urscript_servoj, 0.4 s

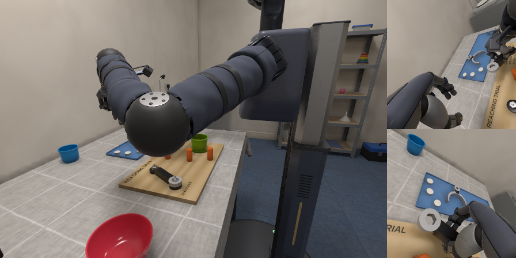R joints 71 16 -90 103 35 -100 106, 512 -14 867, 0 0 -100, 93 -36 0, 21, tips 15 28 124, 24 64 125, 6 64 125, -10 42 56, -22 41 51. L joints 52 65 -42 115 80 -63 2, 520 240 1014, 10 -9 -99, -75 64 -14, 35, tips 15 -21 125, 24 -72 126, 6 -72 126, -10 -40 66, -21 -39 60. Torso joints 682. Base. Camera 57 755 1185, 32 -89 -32, -94 -34 -2
servoj([1.2314, 0.2865, -1.5737, 1.8028, 0.6103, -1.7445, 1.8431]) # right
rq_move(199) # right
set_thumb([0.015, 0.028, 0.124]) # right
set_index([0.024, 0.064, 0.125]) # right
set_middle([0.006, 0.064, 0.125]) # right
set_ring([-0.010, 0.042, 0.056]) # right
set_little([-0.022, 0.041, 0.051]) # right
servoj([0.9124, 1.1422, -0.7340, 2.0085, 1.4024, -1.0940, 0.0304]) # left
rq_move(161) # left
set_thumb([0.015, -0.021, 0.125]) # left
set_index([0.024, -0.072, 0.126]) # left
set_middle([0.006, -0.072, 0.126]) # left
set_ring([-0.010, -0.040, 0.066]) # left
set_little([-0.021, -0.039, 0.060]) # left
set_torso([0.682])
set_base([0.000, 0.000, 0.0000])

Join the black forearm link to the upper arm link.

servoj([1.2372, 0.0040, -1.6223, 1.7107, 0.6895, -1.9338, 2.1005]) # right
rq_move(237) # right
set_thumb([0.016, 0.042, 0.120]) # right
set_index([0.023, 0.058, 0.123]) # right
set_middle([0.006, 0.056, 0.122]) # right
set_ring([-0.010, 0.041, 0.057]) # right
set_little([-0.021, 0.041, 0.051]) # right
servoj([0.9079, 1.1435, -0.7347, 2.0092, 1.4009, -1.0889, 0.0295]) # left
set_middle([0.006, -0.072, 0.125]) # left
set_ring([-0.010, -0.041, 0.065]) # left
set_torso([0.683])
set_base([0.000, 0.000, -0.0001])
